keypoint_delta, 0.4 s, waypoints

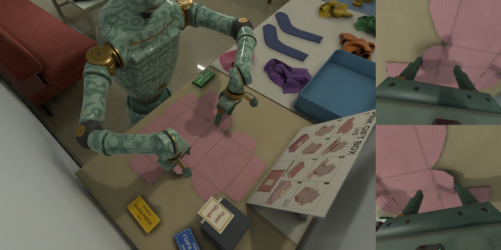R -58 738 346, 10 97 20, -67 22 -71, 80. L 125 737 544, -19 97 -12, -66 -22 -72, 80. Base. Camera 1597, -3 82 57, 100 3 0

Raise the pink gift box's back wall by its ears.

R485524448489467543515493569 L551524521455467508429493480 B500500500
